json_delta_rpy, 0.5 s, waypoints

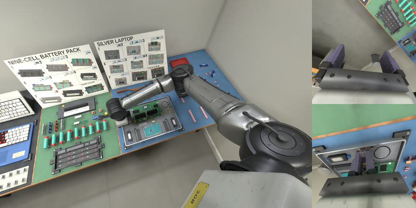R 491 -100 45, 0 0 -100, 87 -50 0, 12. L 511 403 417, 0 0 -100, 0 -100 0, 94. Base. Head -48 62. Camera 203 -48 696, 31 -35 -88, -74 -67 0

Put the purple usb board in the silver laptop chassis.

{"right": {"position": {"x": -0.5, "y": 0.6, "z": -5.4}, "grip": 0.09}, "head": {"pan": 0.7, "tilt": -0.1}}
